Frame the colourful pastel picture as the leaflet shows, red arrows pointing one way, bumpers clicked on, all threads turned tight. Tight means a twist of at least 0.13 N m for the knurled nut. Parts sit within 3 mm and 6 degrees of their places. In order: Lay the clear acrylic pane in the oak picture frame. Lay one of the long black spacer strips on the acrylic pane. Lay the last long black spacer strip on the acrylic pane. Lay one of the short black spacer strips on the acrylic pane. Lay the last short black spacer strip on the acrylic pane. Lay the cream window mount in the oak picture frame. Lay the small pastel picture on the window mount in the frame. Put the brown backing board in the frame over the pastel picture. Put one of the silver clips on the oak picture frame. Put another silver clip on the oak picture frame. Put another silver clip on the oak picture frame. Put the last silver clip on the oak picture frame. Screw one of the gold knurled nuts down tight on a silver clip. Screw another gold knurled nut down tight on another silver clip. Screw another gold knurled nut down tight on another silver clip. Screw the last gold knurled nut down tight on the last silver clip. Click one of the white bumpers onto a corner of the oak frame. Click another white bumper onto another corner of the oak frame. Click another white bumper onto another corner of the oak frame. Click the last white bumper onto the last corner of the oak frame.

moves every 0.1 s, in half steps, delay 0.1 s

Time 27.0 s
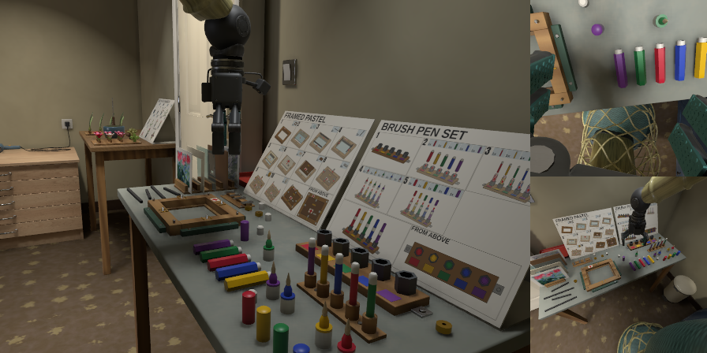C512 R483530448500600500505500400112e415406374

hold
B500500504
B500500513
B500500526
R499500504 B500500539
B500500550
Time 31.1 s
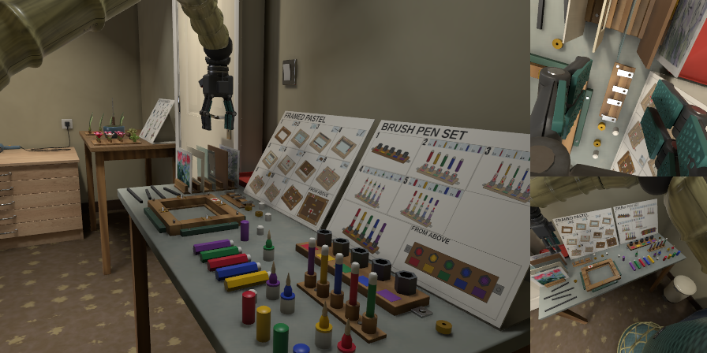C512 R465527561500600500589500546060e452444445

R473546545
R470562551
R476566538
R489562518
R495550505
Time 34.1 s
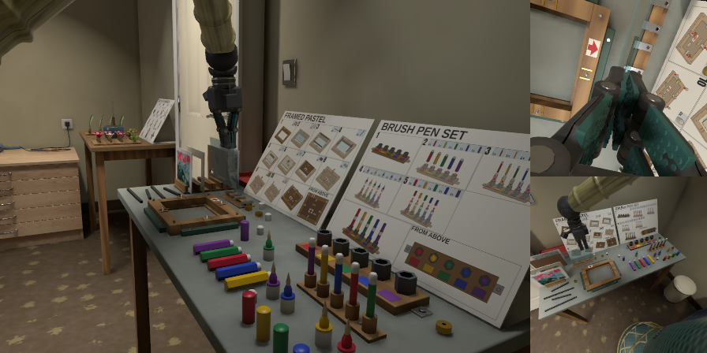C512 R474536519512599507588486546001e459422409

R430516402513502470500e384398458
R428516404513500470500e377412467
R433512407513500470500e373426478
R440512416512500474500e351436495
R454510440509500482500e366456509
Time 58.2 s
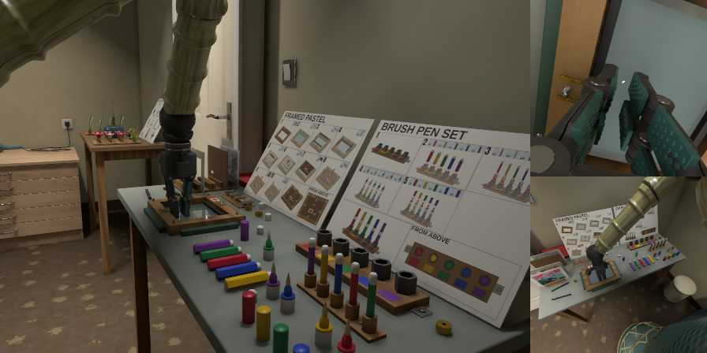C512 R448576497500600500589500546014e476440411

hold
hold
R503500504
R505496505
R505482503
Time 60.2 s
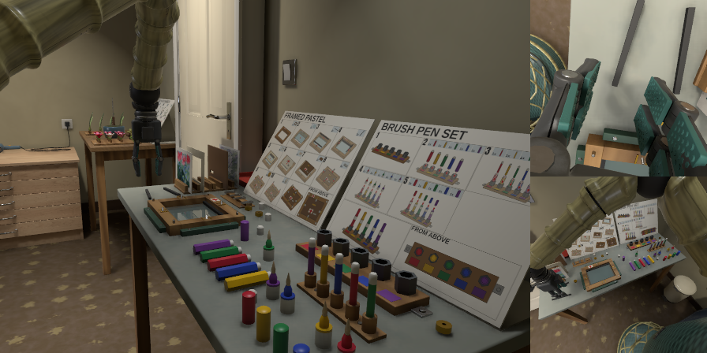C512 R414560548500600500594500535046e448444449

hold
hold
hold
R499508506500500500471
R498522511
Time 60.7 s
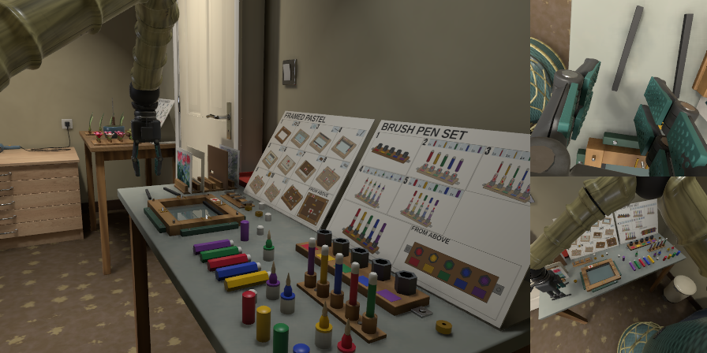C512 R414561549500600501594500535046e448445449

R495540519
R492554526500498498500e493540533
R493558519
R496554511
R499538504
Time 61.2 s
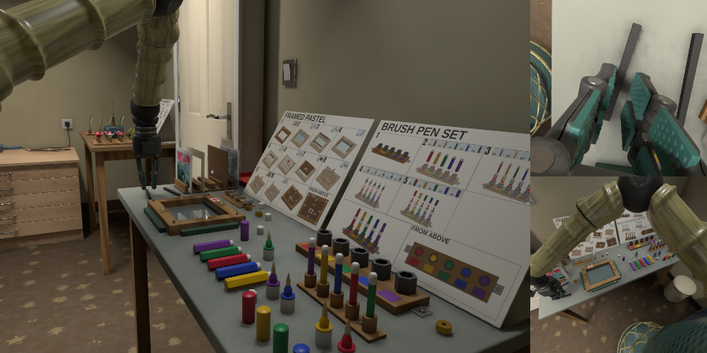C512 R412575553500600500593500536017e446454457

R498526502
R498514500
hold
hold
R500500500500500500483
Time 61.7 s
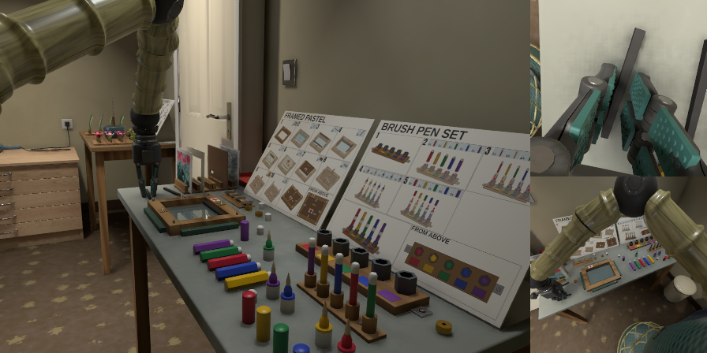C512 R412578554501600500593499536017e446456458

hold
hold
hold
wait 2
R500484500
R502464498
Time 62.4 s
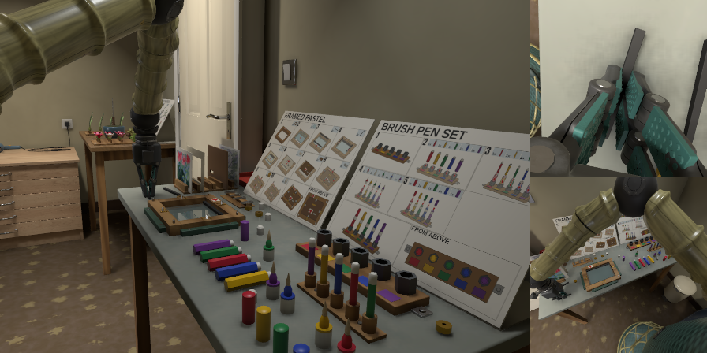C512 R412578554501600500593499536007e446455458

R508440489500506500500e510466472
R518428475500516500500
R544450446500534502500
R564482419500550502500
R576498407500558500500e525446429
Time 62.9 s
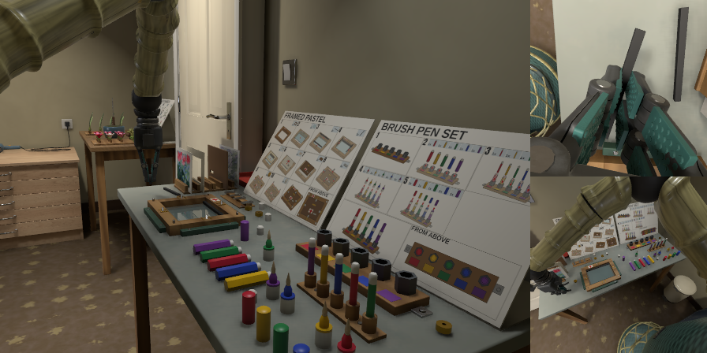C512 R419564545500600501598499518007e449441445

R576500407498560500500e522450432
R574500407498560500500e514450433
R576498407498560500500e510452434
R576498405498560500500e506454436
R578498405498560500500e504456437
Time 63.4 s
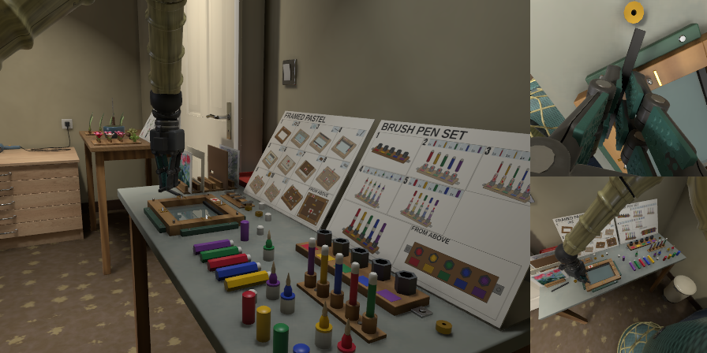C512 R440564519500600501592501461007e453427425

R576500405498560500500e501460439
R574500407498558498500e499464443
R568498416498554498500
R559498428498548500500
R545500448498534500500
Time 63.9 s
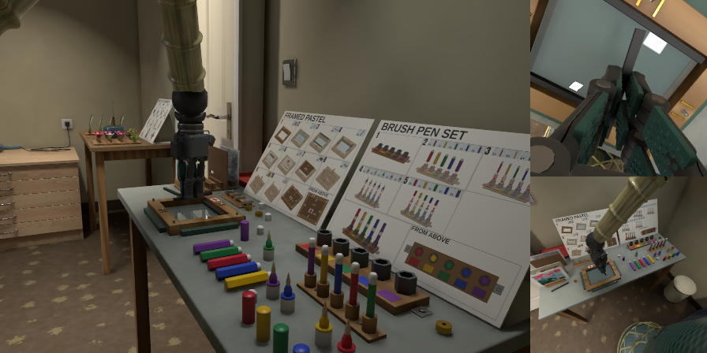C512 R459564493500600501558501419007e453418410

R527500467498520498500
R512500486500510498500
R501500496
hold
R500500502
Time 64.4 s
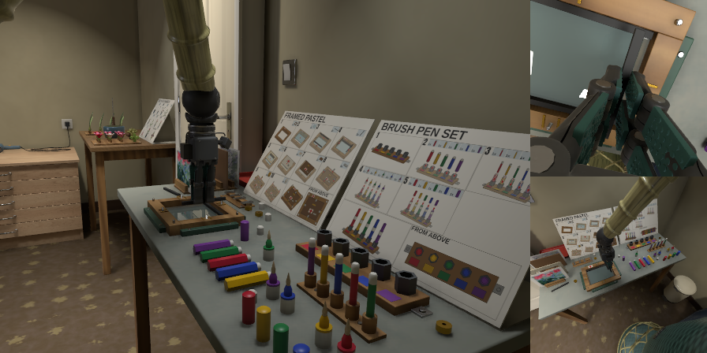C512 R464564487500600501546501411007e453416408

R498502502
R496518499500500498500
R495536497501500494500e488506528
R494544499503500493500
R494540499503500493500
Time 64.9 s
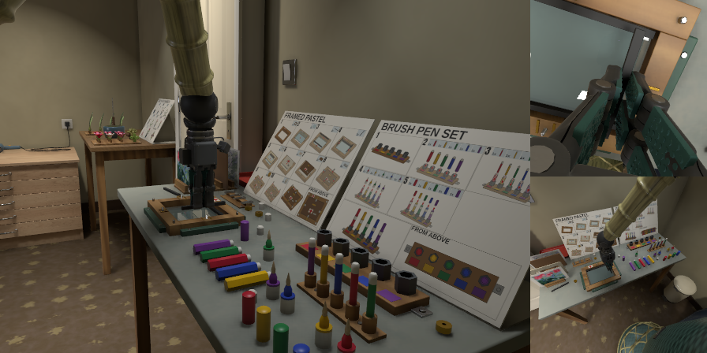C512 R464570487503600501546500411007e451418413

R493526497503500495500
R493512495
R495506497499500504500
R500508500495500509500
R502508502495500507500
